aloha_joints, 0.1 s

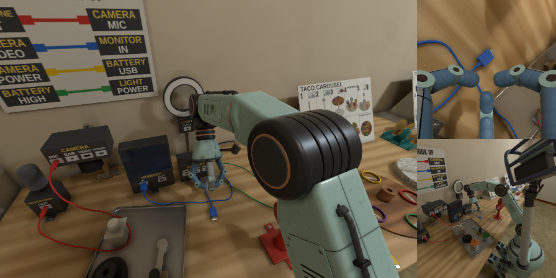R joints -4 23 72 7 106 -105, 436 65 65, -57 10 -82, -25 93 28, 21, tips 0 -18 133, 16 9 133, -16 9 133. Torso joints 25. Base. Camera 106 182 486, 78 -26 -56, -32 -95 0
[-0.077, 0.394, 1.251, 0.130, 1.848, -1.836, 0.15, 0.000, -0.018, 0.133, 0.016, 0.009, 0.133, -0.016, 0.009, 0.133, 0.025, 0.000, 0.000, 0.000]

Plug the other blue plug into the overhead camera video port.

[-0.073, 0.399, 1.287, 0.132, 1.800, -1.845, 0.15, 0.000, -0.019, 0.133, 0.016, 0.009, 0.133, -0.016, 0.010, 0.133, 0.025, 0.000, 0.000, 0.000]
